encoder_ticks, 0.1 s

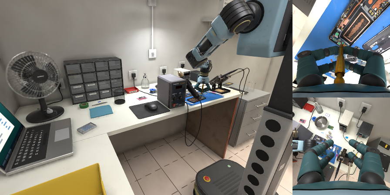R joints 74 80 -59 134 79 -68 121, 470 -222 1168, 58 27 -77, 42 -91 0, 35, tips 19 -26 131, 19 26 131, -19 26 131, -19 -26 131. L joints 47 1 -80 63 -132 78 106, 429 -40 788, 0 0 -100, 73 68 0, 4, tips 19 10 109, 19 -11 109, -19 -5 108, -19 6 107. Torso joints 785. Base. Camera -353 844 1214, 82 -41 -39, -46 -89 -2
2886,2959,1380,3570,2947,1276,3421,35,19,-26,131,19,26,131,-19,26,131,-19,-26,131,2587,2057,1135,2762,546,2935,3250,4,19,10,109,19,-11,109,-19,-5,108,-19,6,107,785,0,0,2048

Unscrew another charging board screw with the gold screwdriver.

2886,2960,1381,3570,2948,1277,3420,34,19,-25,131,19,26,131,-19,26,131,-19,-27,131,2547,2062,1207,2763,488,2960,3623,0,19,4,105,19,-2,103,-19,0,104,-19,0,104,784,0,0,2048
